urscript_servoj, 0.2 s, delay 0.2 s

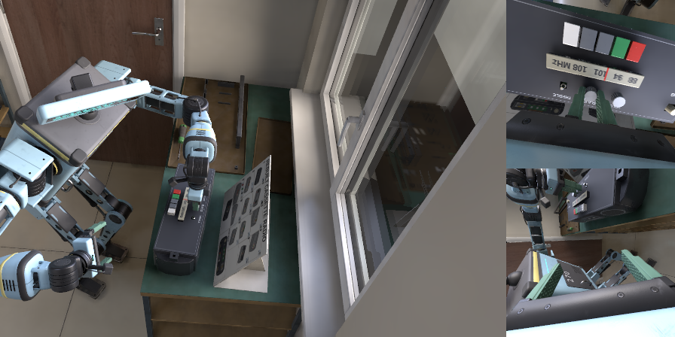R joints 108 89 -67 110 149 -80 -3, 393 -327 232, -5 85 -52, 37 -47 -80, 108. L joints 125 8 -85 76 -89 96 -97, 551 -3 132, 1 0 -100, -26 96 0, 21. Torso joints 337. Base. Camera 939 -900 1461, -15 65 -75, 92 36 13
servoj([1.8813, 1.5581, -1.1641, 1.9187, 2.5959, -1.3942, -0.0543]) # right
rq_move(4) # right
servoj([2.1747, 0.1400, -1.4820, 1.3280, -1.5547, 1.6763, -1.6849]) # left
rq_move(206) # left
set_torso([0.337])
set_base([0.000, 0.000, 0.0000])

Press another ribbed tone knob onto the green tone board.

servoj([2.1743, 0.1383, -1.4845, 1.3294, -1.5573, 1.6770, -1.6815]) # left
rq_move(172) # left
set_base([0.000, 0.000, 0.0001])
